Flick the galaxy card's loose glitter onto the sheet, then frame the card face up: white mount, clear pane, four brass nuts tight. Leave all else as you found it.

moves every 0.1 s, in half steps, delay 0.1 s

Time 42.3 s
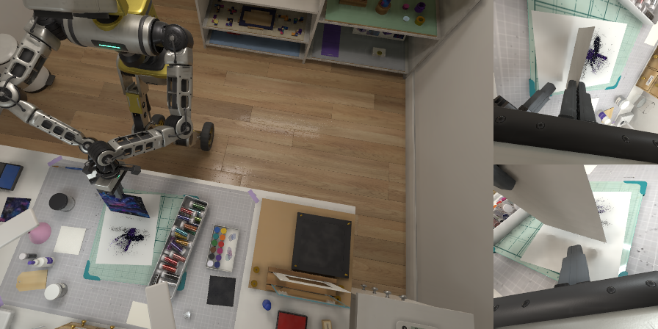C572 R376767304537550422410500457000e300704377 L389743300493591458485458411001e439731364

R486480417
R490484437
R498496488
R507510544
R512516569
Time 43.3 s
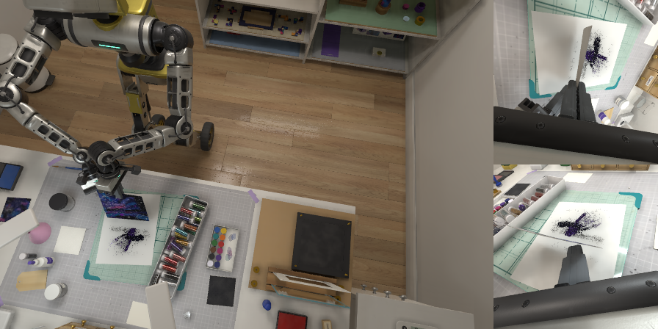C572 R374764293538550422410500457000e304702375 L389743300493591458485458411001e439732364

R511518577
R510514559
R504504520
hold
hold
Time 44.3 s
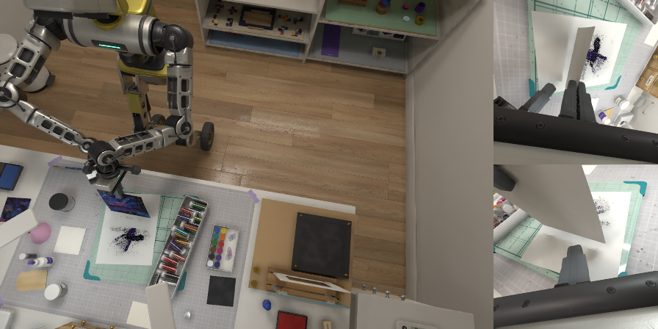C572 R376767304537550422410500457000e300705377 L389743300493591458485458411001e439732364

R456488507 L501490504488500502500
R413476515 L502480508476500505500
R396472519 L500476510470500504500
R403472515498500500511 L502478510470500504500
R433470509 L502488510476500505500
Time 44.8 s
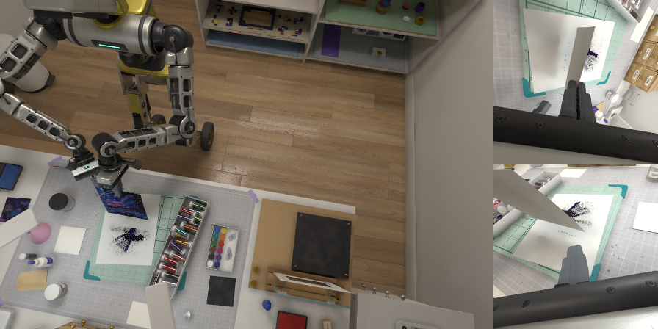C572 R358762307537550422410500457000e284699387 L390739302491582443486442420001e444736367

R462464505500500500526 L503498514480500504500
R470450504 L504504522474500503500
R464438505500500500522 L506504529468500504500
R467434511 L506502531465498507500
R476440515502498502512 L509504533465500507500
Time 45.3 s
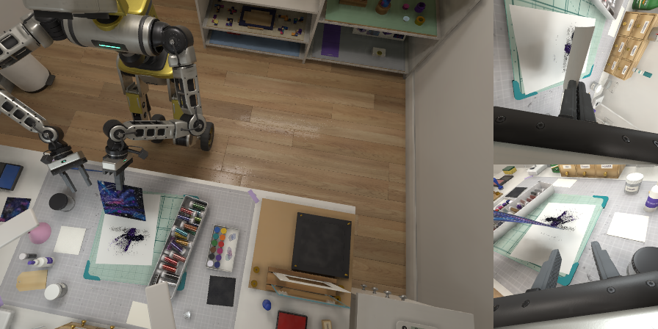C572 R347749309537549422410500457054e276687394 L391738308487564424489423437001e453745375

R496452521505498503500 L521508535466500505500
R516462529505498503510 L540508537468500504500
R538476539507498503500 L561512539471500506500
R552486547509498504510 L578516542473498505500
R561490551509498504500 L588516542474498503500
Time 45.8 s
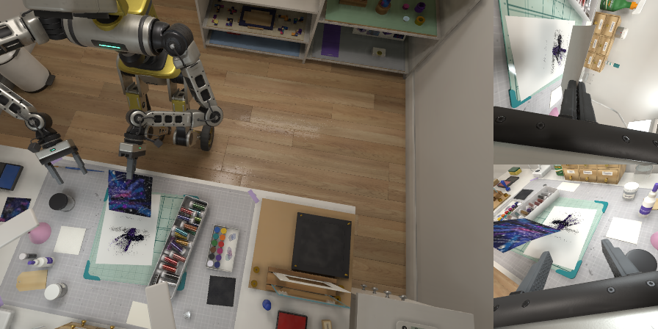C572 R350738317538554425411500455087e278674395 L401741318485538409494408462001e474750394

R563490553509496504509e534464477 L592516543474498503500
R563492553509496504500 L592516543473498505500
R563492551509496504510 L592516543473498505500
R563490551509496504500 L590516543474498503500
R561490551509496504504 L588516544474498503500
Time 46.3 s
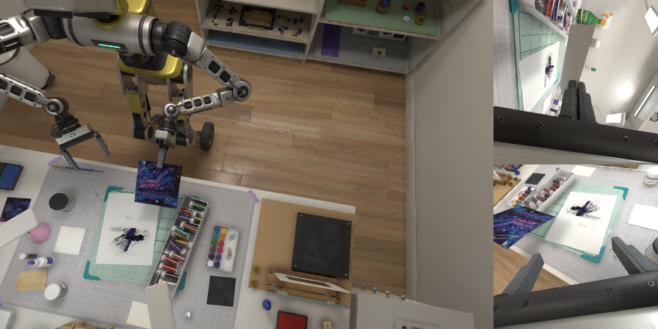C572 R367735331538561431412500452106e288666388 L426745330485514402498401486001e500736419

R549492541507498505500 L573514537478498502500e548436546
R534496528505498503500 L552510524484500501500e531452522
R519498515 L529504511e514476509
Le503494504
hold
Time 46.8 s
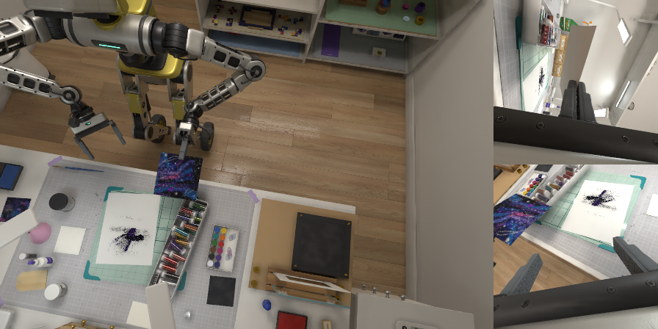C572 R377734340537566434413500451110e295662385 L440748337485500401499400500001e508725426

hold
hold
hold
hold
R500500498
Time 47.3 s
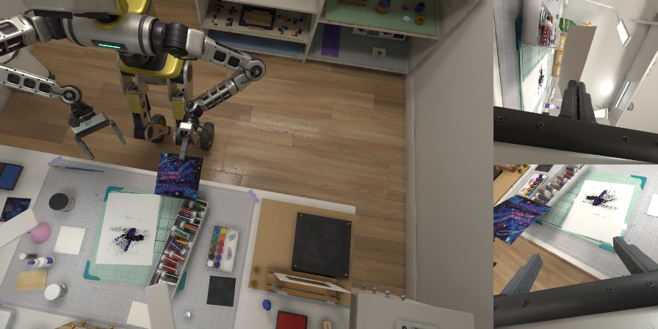C572 R377734339537566434413500451110e295662385 L440748337485500401499400500001e508725426

hold
hold
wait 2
B501500502
B501500506
L500500500 B500500513
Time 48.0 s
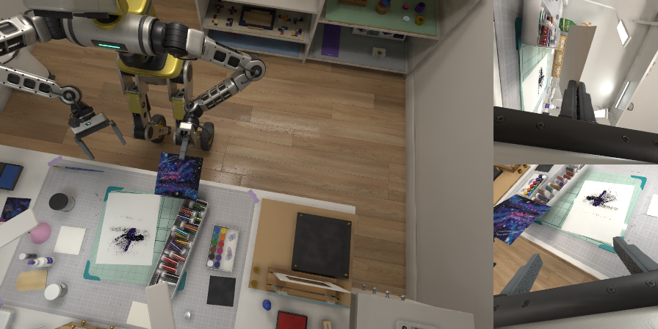C572 R378734339538565434413500450110e295662384 L441748337485500401500400500001e508725426

B499500521
B500500528
R502500500 B500500535
L502500500 B500500541
B500500548
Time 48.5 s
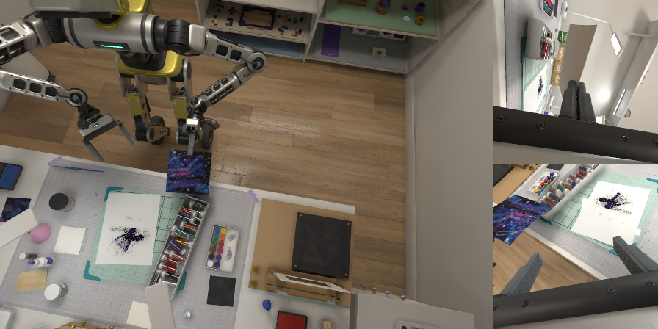C572 R389734338544566439419500442110e303662374 L452748343495501400500400499001e510725440

L500500502498498500500 B500500553
B500500559
B500500564
L502500500 B500500568
B500500572
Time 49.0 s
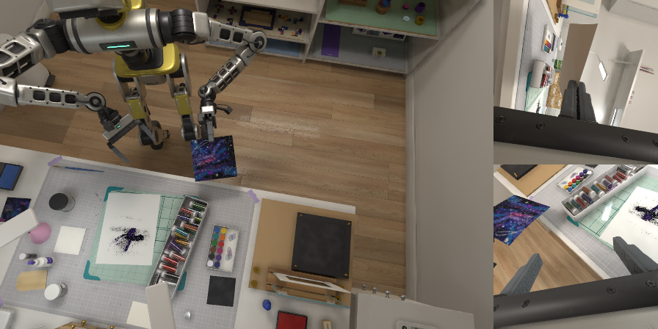C572 R412734341556566450433500426110e322662356 L473748359518500402500400500001e508726468

B500500575
R502500502 B500500578
B500500581
B500500583
B500500584
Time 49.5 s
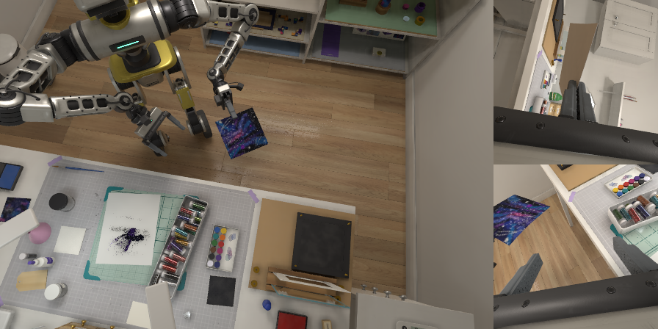C572 R442734353568566468458500409110e352662341 L495748387546500411500400500001e496726502

B500500584
B500500583
B500500582
B500500581
B500500580
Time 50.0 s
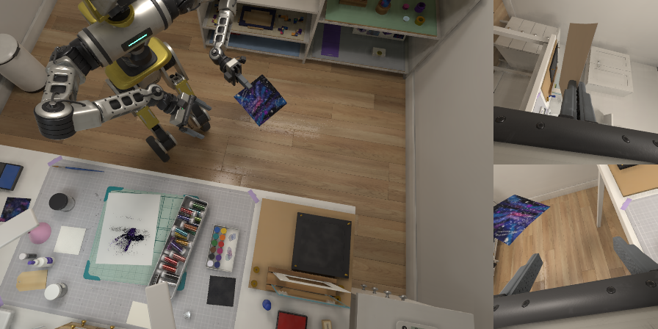C572 R469734374575566491488500401110e387662334 L508748423571500430500400500001e474726533

B500500577
B500500573
B500500569
B500500565
R500500498 B500500560
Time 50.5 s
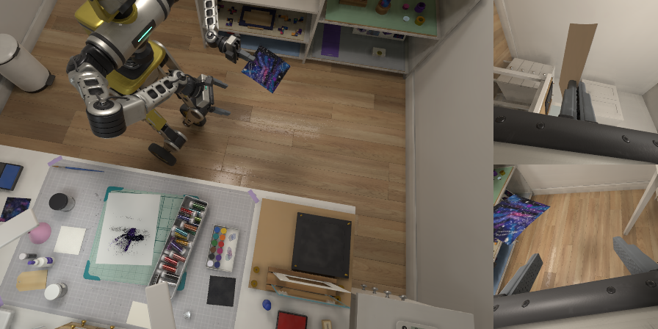C572 R487734402574566514519500402110e418662338 L510748460589500455500400500001e447726553

B500500555
B500500549
B500500543
B500500537
L500500498 B500500530
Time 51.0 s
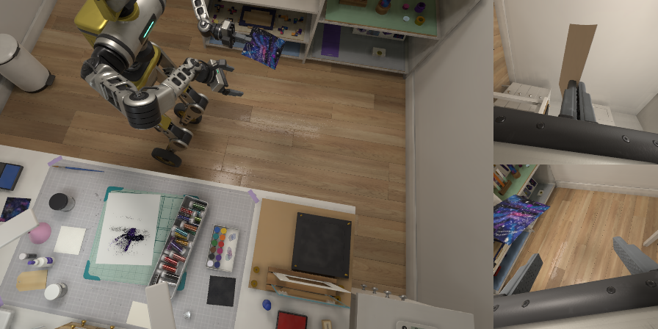C572 R494734418571566526535500406110e436662345 L506748480595500470500400500001e427726561

B500500523
R500500498 B500500516
B500500509
B501500503
B505500500
